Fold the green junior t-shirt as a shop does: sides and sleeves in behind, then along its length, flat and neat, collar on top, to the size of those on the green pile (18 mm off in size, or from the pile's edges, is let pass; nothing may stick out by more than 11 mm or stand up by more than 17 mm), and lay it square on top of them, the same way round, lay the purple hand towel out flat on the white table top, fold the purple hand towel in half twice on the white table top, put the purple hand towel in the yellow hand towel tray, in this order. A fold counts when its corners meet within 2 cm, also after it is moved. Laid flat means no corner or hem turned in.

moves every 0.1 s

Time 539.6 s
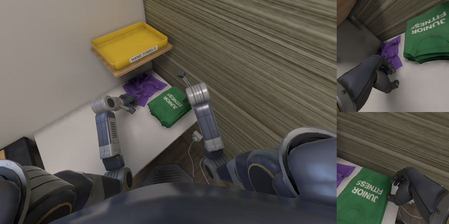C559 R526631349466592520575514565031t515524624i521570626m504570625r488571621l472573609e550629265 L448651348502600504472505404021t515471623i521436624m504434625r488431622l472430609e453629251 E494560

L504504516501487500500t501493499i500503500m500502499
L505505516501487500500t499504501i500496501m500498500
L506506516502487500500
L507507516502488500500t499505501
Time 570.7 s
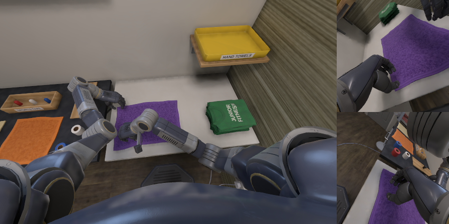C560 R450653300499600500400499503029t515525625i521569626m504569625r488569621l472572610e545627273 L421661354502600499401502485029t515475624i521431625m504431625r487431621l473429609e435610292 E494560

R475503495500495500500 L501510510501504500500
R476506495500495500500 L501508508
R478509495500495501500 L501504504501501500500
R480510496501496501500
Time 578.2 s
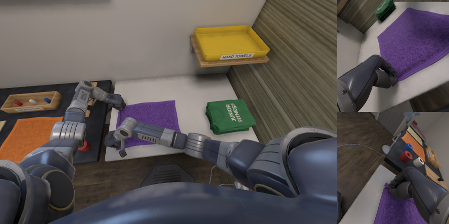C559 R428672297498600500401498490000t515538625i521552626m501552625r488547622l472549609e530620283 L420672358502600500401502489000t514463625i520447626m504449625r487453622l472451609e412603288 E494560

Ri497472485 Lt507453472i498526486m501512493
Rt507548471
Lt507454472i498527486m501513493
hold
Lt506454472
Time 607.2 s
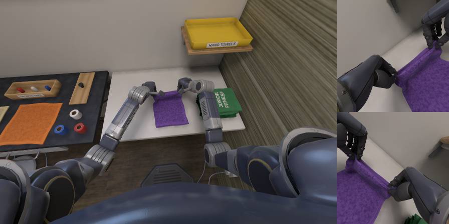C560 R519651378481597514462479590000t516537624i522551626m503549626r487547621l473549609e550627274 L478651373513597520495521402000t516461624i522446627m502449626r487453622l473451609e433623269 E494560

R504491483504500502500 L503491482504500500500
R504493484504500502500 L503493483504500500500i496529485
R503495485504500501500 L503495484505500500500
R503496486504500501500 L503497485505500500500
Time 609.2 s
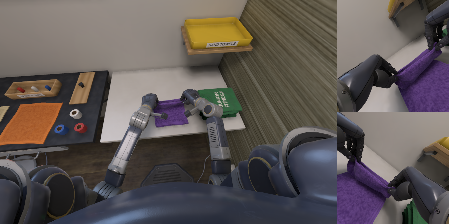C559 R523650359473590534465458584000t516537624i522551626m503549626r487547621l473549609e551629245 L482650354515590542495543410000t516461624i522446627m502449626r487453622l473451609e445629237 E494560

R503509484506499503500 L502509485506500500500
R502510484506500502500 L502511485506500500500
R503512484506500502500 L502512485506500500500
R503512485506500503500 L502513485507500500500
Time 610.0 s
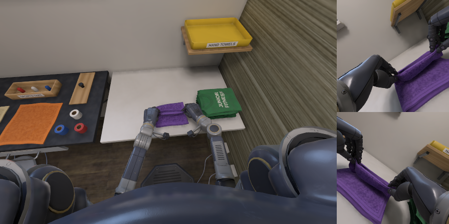C559 R525660347466580549469441575000t516538624i522551626m503549626r487547621l473549609e551625228 L484660342515580558495559419000t516461624i522446627m502449626r487453622l473451609e459624217 E494560

R503512488505500502500 L502512488506500500500
R502511489505499502500 L501512489505500500500
R501510489505500502500 L501511489504500499500m504515492
R501509490504500502500 L501510490504500499500
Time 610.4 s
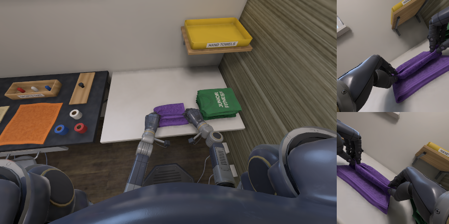C559 R526665342464575555471435570000t516538624i522551626m503549626r487547621l473549609e549624224 L485665338516575564496565424000t516461624i522446627m502449626r487453622l473451609e466621213 E494560

R501509491504500501500 L501509491504500500500e505497497
R501508493503500501500 L501508492504500500500e502499498
R501507494502500501500 L501507493e501499498
R501504496 L500504496501499500500e500500499
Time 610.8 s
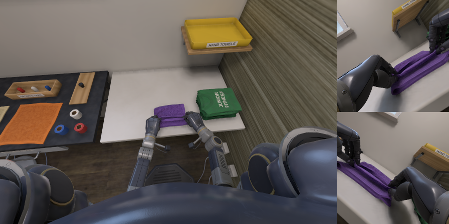C559 R526668340463572558472431567000t516538624i522552626m503550626r487547621l473549609e547623223 L486668335516572568496569428000t516461624i522446627m502448627r487453622l473451609e468620212 E494560

R500501498501500500500
L499501499500500500500
hold
hold
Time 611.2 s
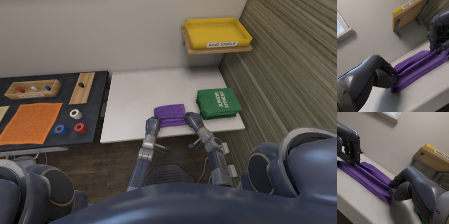C559 R526668339463571559472431566000t516538624i522552626m503550626r487547621l473549609e547623223 L486668335516571569496570429000t516461624i522446627m502448627r487453622l473451609e467620211 E494560

hold
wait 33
R500499499t505541475i495472485 L500499500t506458475i496528486m503515492
R500498499t503528486i497484492m501494495r500506501l498506501 L500498499t503471485i498517492m502506495r499493501l498494501
R500497499t500504497i499505499m501510498r500512501l498516501 L500498499t500497497i499496499m501492498r499485501l498486501
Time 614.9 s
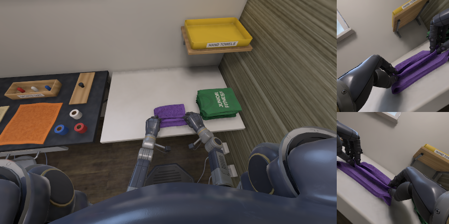C559 R526668339463572559472431567000t516539623i524552626m503551626r487550622l472552610e547623222 L486668334515571568496570428000t518460624i526446627m504446627r487450622l472448610e467619211 E494560

R500497499t499486501i498512499m501517500r499520501l499519501 L500498499t497515500i498488498m499483498r500482500l499480500
R500497499t499483501i497517499m501515499r501514500l501517499 L500497499t497518501i494481500m501485499r500482500l501484500
R500497498t499481502i497517499m501516500r501509499 L500496499t498519501i497485498m501487499r501491499l501491499
R499497498t500493501i499509500m500507500r501505499 L500496499t500507500i499494499m500496500r501495500l501495499
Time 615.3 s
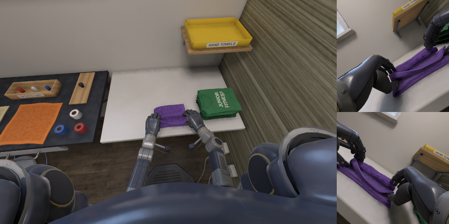C559 R527667339463572559472431567033t515523624i520571625m504571625r488567622l472571609e547622222 L486667334516571568496570428033t515477624i521428625m504429624r487431622l472430609e467619211 E494560

R499497499i500502500m500502500r500504500 L500497498t500502500i500501499
R500497499 L500497498t500496501i500498501m500499501r500501500l501500500
R500496498t500501500 L500497498t501490499i500501500m501500500
R500495494498499500500m500499500 L500496495498500500500t501483496i500505499m500502499
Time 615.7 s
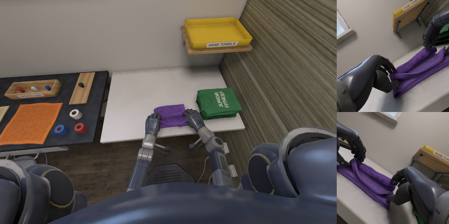C559 R526665338462572559472431567033t515523625i521571625m504571625r488570622l472572609e547622221 L486665333516572568496569428028t515471624i521429625m504428625r487431622l473429609e467619210 E494560

R501495490497500499500i500499501 L500494491496500500500t501482495i500508499m500504499r500501500l500502500
R501493489496500498500 L500493489496500500500t500492498i500504500m500503500r500501500
R501492490495500498500i500499500 L500492490495500500500t500501501r500502500l500502500
R501491493494500497500 L500491493493500500500t500505502i500498500r500503500l500503500
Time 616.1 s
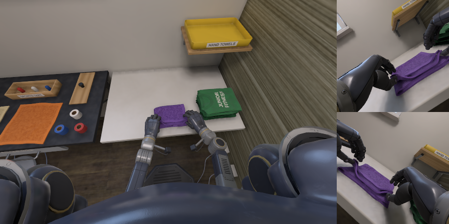C559 R527663334464577553470437571031t515523625i521569626m504570625r488570622l472572609e549620217 L486663329516577562496563423013t516461621i521434624m504432625r488433622l473431609e466617206 E494560

R500491496493500497500 L500491495493500501500t499516504i500496501m500498501r500497500l500497500
R500491498493500497500 L499491497493500501500t499514503
R500491498493500497500 L499491498492500500500
R500491498493500497500e508499500 L499491498492500500500t500504500
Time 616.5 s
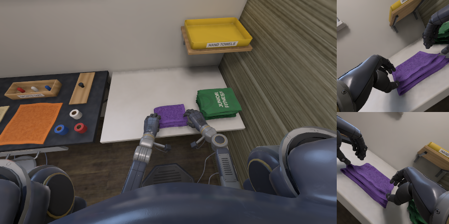C559 R527659333468584544467446578031t515523625i521569625m504570625r488570622l472572609e552619215 L486659328515584553496554416030t515475625i521431625m504430626r487430622l473428609e462617204 E494560

R500491498493500497500e506500501 L500492498493500501500e487505503
R499492499494500498500 L500493499493500501500e488506505
R499494500494500498500 L499493500494500500500
R500495500495500498500 L500494500495500500500
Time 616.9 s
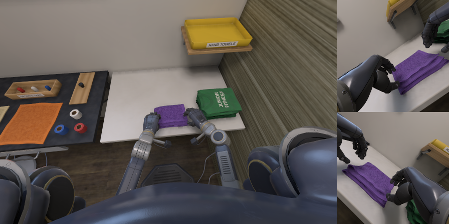C559 R527656332471589536465455582031t515523625i521569625m504570625r488570622l472572609e553620216 L485656327514589544495545411031t515476624i521430625m504430626r487430622l473428609e457619206 E494560

R500495500496500498500 L500496500496500500500
L500498499
hold
hold
hold
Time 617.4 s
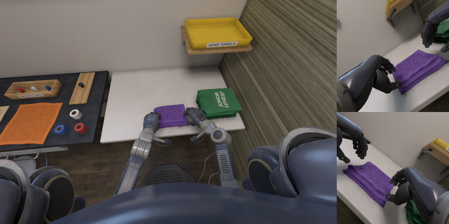C559 R528655332473590534465458584031t515523625i521569625m504570625r488570622l472572609e553620217 L486655327515590542495543410031t515476624i521430625m504430626r487430622l473428609e456620207 E494560

R499500500498501500500t500492500i500508500m500508500r500508500l500508500 L500500501497501500500t500508500i500492500m500492500r500492500l500492500
R498501501496501499500t500491500i500510500m500510500r500510500l500510500 L501500503495501500500t500510500i500490500m500490500r500490500l500490500
R497502503494501498500t500492500l501508500 L502501504494501500500l500492500
R497503503493502498500i500504500 L503504504493502500500l500496500
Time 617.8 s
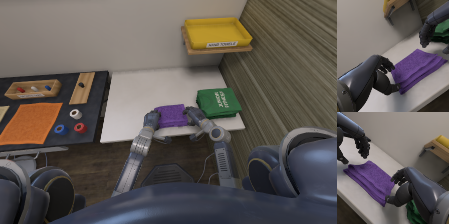C559 R527656333474592529465463586048t515516625i521578625m504579625r488579622l472581609e552621220 L486656328515592536494537407048t515485624i521422625m504421626r487421622l472419609e454622211 E494560

R497505504492503498500l500501500 L504506505492502500500
R497507505492503498500 L504507505491502500500
R497509505492502498500 L503509506491502499500
R497510504491502498500 L503510506491502499500
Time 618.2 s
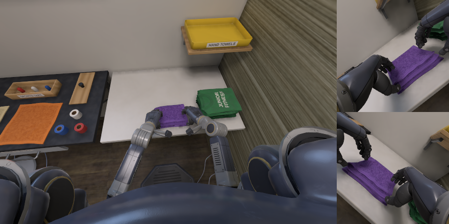C559 R526660334478596518468475591050t515514625i521579625m504580625r488580622l472582609e551624225 L488659330516596523491524403050t515486624i521421625m504420626r487420622l472417609e450626220 E494560

R497510504492502498500 L502510506492502500500
R497510504493502498500 L502510505493501500500
R497510504494501498500 L502510504494501500500
R498509503495500498500 L501509504495500500500
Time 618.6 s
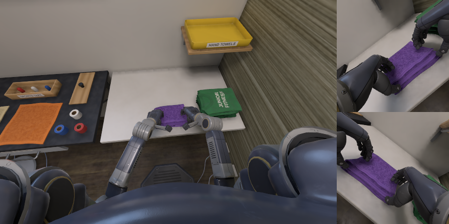C559 R525664336481598507470487594050t515514625i521579625m504580625r488580622l472582609e551626232 L489664332517598511489513401051t515486624i521421625m504420626r487420622l472417609e448628229 E494560

R499507501 L501507502497500500500
R499505500 L500505500
R500504499500500500500 L500504498
R500505499 L500505498
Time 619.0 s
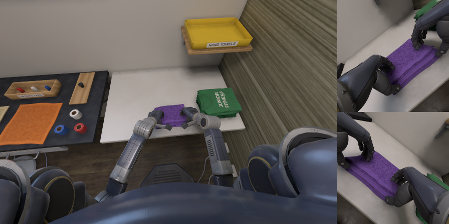C559 R524667336482598505469490595050t515514625i521579625m504580625r488580622l472582609e551627233 L489667333517598508489510401051t515486624i521421625m504420626r487420622l472417609e447629231 E494560

R500505499 L500506499
R500505499 L499506500
R500505499 L499505500
R500504499 L500504499
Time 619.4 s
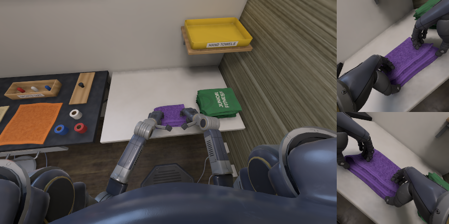C559 R525670337482598505470490595050t515514625i521579625m504580625r488580622l472582609e551627233 L489670333517598509489511401050t515486624i521421625m504420625r488420622l472417609e447629231 E494560

R500503499
hold
Lm499500500
hold
Rt500505500i500496500m500496500r500496500l500496500 Lt500495500i500504500m500504500r500504500l500504500
